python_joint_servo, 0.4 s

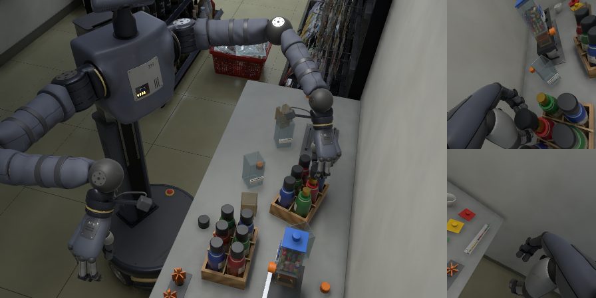R joints 105 72 -98 105 59 -101 97, 510 -475 1091, 0 0 -100, 35 -94 0, 38, tips 15 20 125, 23 74 125, 6 74 125, -10 40 66, -22 39 60. L joints 101 38 -117 73 112 -37 -11, 681 204 1000, 1 0 -100, -80 61 0, 31, tips 14 -23 124, 24 -69 125, 7 -69 125, -10 -43 56, -22 -41 51. Torso joints 728. Base. Camera 1015 -645 1927, -47 54 -70, 75 67 2
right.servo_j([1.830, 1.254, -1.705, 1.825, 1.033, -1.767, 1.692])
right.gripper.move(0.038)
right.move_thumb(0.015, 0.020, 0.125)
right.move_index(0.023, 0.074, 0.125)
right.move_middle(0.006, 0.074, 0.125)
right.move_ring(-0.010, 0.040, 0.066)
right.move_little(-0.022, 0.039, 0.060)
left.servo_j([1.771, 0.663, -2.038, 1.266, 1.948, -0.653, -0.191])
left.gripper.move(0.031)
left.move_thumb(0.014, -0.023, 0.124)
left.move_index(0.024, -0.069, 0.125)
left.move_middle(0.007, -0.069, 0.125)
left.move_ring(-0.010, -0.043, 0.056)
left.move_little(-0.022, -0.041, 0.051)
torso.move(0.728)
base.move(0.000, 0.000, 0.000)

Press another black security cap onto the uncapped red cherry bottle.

right.move_little(-0.021, 0.039, 0.060)
left.servo_j([1.714, 0.663, -2.033, 1.256, 1.929, -0.620, -0.200])
left.gripper.move(0.017)
left.move_thumb(0.016, -0.041, 0.120)
left.move_index(0.023, -0.060, 0.123)
left.move_middle(0.006, -0.061, 0.122)
left.move_little(-0.021, -0.040, 0.052)
